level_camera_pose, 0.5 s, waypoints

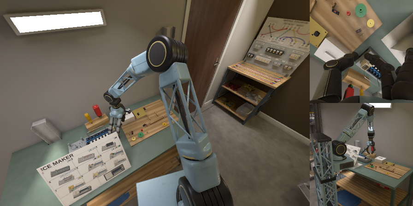R -263 752 578, 1 100 0, -26 1 -97, 16, tips 0 -21 176, 30 123 158, 0 18 178, -30 122 159. Base. Camera 928, 0 69 73, 100 0 0
R434688395501600500474501403016t500500500i500500500m500500500r500500500 B500500500

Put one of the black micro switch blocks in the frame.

R450704394501600500518500402016i500502498r500504497
